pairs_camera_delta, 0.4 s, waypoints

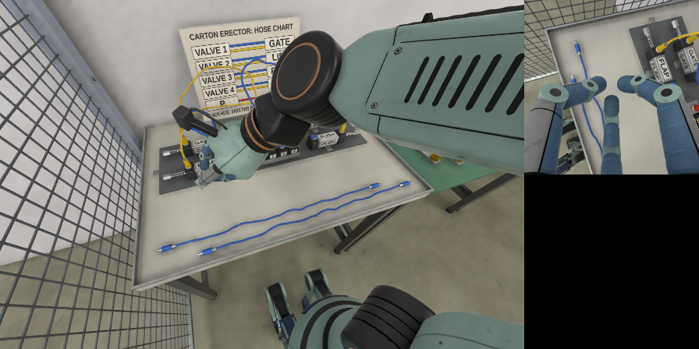R -103 -3 367, -64 35 68, 40 -60 69, 15, tips 0 -15 147, 14 8 146, -14 8 146. Base. Head -17 53. Camera 553, 0 -60 -80

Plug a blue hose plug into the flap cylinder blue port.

position x=-68 y=+68 z=+32 rotation rx=-22.2 ry=+4.0 rz=+11.3 grip=-1 thumb thumb_x=+0 thumb_y=+0 thumb_z=+0 index index_x=+0 index_y=+0 index_z=+0 middle middle_x=-1 middle_y=+1 middle_z=+0 | base forward=+0 left=+0 turn_left=+0.0
